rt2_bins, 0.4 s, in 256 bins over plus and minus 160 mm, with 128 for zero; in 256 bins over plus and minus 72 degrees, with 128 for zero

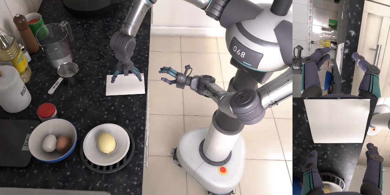R 385 -269 987, 0 0 -100, -82 57 0, 83, tips 0 -50 96, 8 49 97, -8 50 97. L 239 -229 929, 41 -91 -12, -11 7 -99, 39, tips 0 26 96, 8 -25 96, -8 -25 97. Camera 763 257 1752, -39 -44 -81, -74 68 -1

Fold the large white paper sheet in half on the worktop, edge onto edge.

1 128 128 128 128 128 128 0 128 128 128 128 128 128 128 128 128 128 128 128 128 128 128 135 128 128 128 128 128 128 128 128 128
